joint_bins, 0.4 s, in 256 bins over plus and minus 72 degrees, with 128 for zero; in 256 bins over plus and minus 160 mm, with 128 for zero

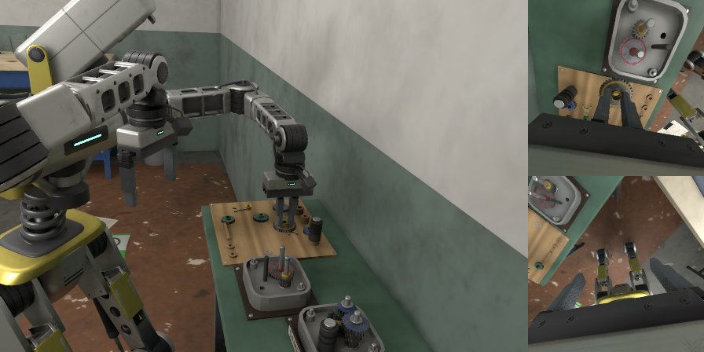R joints 114 24 -81 117 -61 96 -83, 289 -38 288, 0 0 -100, 0 -100 0, 110. L joints 96 49 -99 97 -87 85 -8, 468 236 124, 0 0 -100, -82 -57 0, 18. Torso joints 391. Base. Camera 719 -609 621, -32 86 -40, 93 37 5

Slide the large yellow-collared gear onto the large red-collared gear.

128 128 128 128 128 128 128 255 127 120 129 128 128 128 136 0 128 128 128 128
